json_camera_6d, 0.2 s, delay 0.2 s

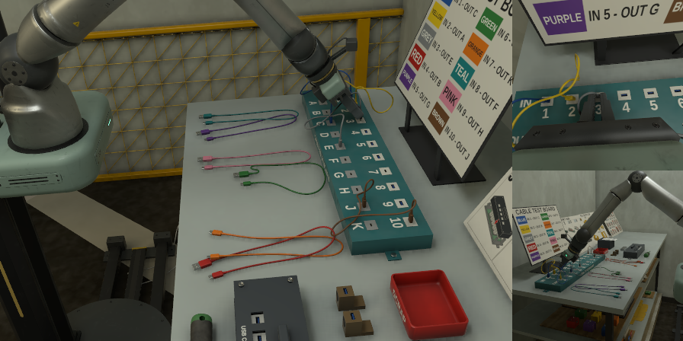R 232 -137 1266, 65 61 46, 7 55 -83, 10. Camera 656, -5 -83 -55
{"arm": {"position": [0.232, -0.137, 1.266], "rotation": [0.756, -0.576, -0.313, 0.073, 0.548, -0.833], "gripper": 0.010}}

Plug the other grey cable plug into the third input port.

{"arm": {"position": [0.232, -0.126, 1.273], "rotation": [0.773, -0.559, -0.299, 0.073, 0.547, -0.834], "gripper": 0.000}}
